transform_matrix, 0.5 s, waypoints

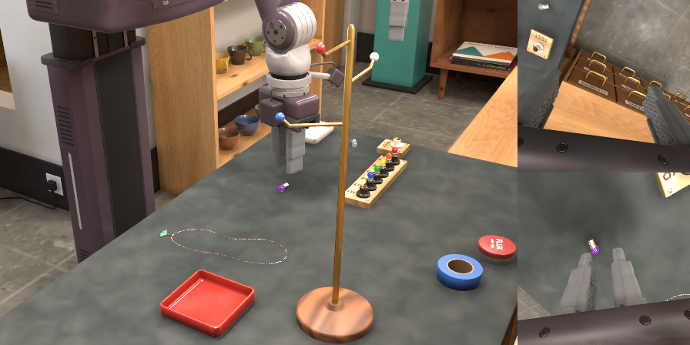R 490 -227 59, 1 0 -100, 94 -34 0, 22. L 528 149 202, 0 -1 -100, -28 96 -1, 94. Camera 945 -1073 526, -46 76 -45, 86 51 -1
right matrix: 0.341 0.940 0.005 0.490 0.940 -0.341 0.003 -0.227 0.005 0.004 -1.000 0.059; gripper: 0.022
left matrix: -0.961 -0.277 0.000 0.528 -0.277 0.961 -0.010 0.149 0.003 -0.010 -1.000 0.202; gripper: 0.094

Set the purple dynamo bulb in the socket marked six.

right matrix: 0.175 0.985 -0.005 0.473 0.985 -0.175 0.001 -0.236 0.000 -0.005 -1.000 0.029
left matrix: -0.961 -0.277 0.001 0.528 -0.277 0.961 -0.010 0.150 0.002 -0.009 -1.000 0.202
